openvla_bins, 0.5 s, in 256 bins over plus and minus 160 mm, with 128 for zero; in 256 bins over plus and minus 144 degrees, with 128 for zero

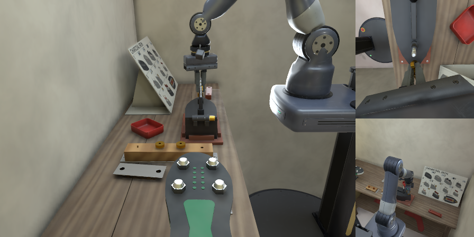R 82 -110 954, 4 92 40, -98 12 -17, 8. Base. Camera 412, -4 -92 -40

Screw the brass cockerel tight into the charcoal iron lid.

128 132 130 128 128 128 1 128 128 128
